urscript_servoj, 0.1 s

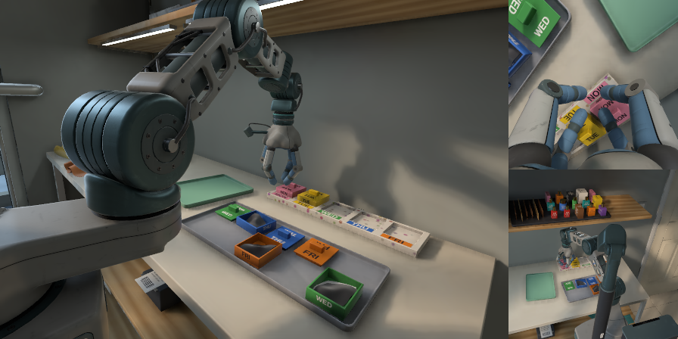R joints 12 -29 44 70 1 66 15, 691 100 859, 1 0 -100, 100 1 1, 32, tips 0 -26 157, 28 0 157, 0 25 156, -27 0 156. Torso joints 528. Base. Camera 94 -367 1102, 69 66 -28, 70 -71 5
servoj([0.2178, -0.5080, 0.7717, 1.2138, 0.0215, 1.1450, 0.2571])
rq_move(204)
set_thumb([0.000, -0.026, 0.157])
set_index([0.028, 0.000, 0.157])
set_middle([0.000, 0.025, 0.156])
set_ring([-0.027, 0.000, 0.156])
set_torso([0.528])
set_base([0.000, 0.000, 0.0000])

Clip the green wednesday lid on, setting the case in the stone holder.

servoj([0.2881, -0.6328, 0.5943, 1.5063, -0.0025, 1.0389, 0.3211])
rq_move(195)
set_thumb([0.000, -0.029, 0.157])
set_index([0.029, 0.000, 0.158])
set_middle([0.000, 0.028, 0.157])
set_ring([-0.029, 0.000, 0.157])
set_base([0.000, 0.000, 0.0002])
